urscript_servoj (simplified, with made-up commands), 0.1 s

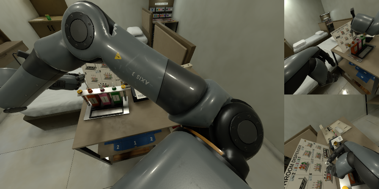R joints 122 9 -119 71 107 -106 -128, 621 -41 265, 72 -52 -46, -68 -68 -29, 0, tips 17 34 123, 24 56 125, 6 45 63, -14 43 57. L joints 62 74 -33 70 121 -86 -28, 616 355 304, -16 -30 -94, -68 72 -12, 12, tips 17 -26 124, 25 -67 125, 6 -44 75, -13 -40 66. Torso joints 611. Base. Head -38 48. Camera 112 -48 564, 53 -41 -74, -62 -79 0
right: servoj([2.1356, 0.1529, -2.0732, 1.2359, 1.8684, -1.8424, -2.2380])
right: rq_move(254)
right: set_thumb([0.017, 0.034, 0.123])
right: set_index([0.024, 0.056, 0.125])
right: set_middle([0.006, 0.045, 0.063])
right: set_ring([-0.014, 0.043, 0.057])
left: servoj([1.0775, 1.2950, -0.5732, 1.2134, 2.1125, -1.5071, -0.4843])
left: rq_move(222)
left: set_thumb([0.017, -0.026, 0.124])
left: set_index([0.025, -0.067, 0.125])
left: set_middle([0.006, -0.044, 0.075])
left: set_ring([-0.013, -0.040, 0.066])
set_torso([0.611])
set_base([0.000, 0.000, 0.0000])
set_head([-0.6624, 0.8374])

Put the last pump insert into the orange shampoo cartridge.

right: servoj([2.0901, 0.1242, -2.0950, 1.2346, 1.8593, -1.8014, -2.1934])
right: set_thumb([0.021, 0.049, 0.118])
right: set_index([0.023, 0.042, 0.118])
right: set_middle([0.006, 0.045, 0.064])
right: set_ring([-0.013, 0.043, 0.057])
left: servoj([1.0766, 1.2957, -0.5730, 1.2150, 2.1129, -1.5064, -0.4839])
left: set_index([0.026, -0.066, 0.125])
left: set_middle([0.006, -0.043, 0.075])
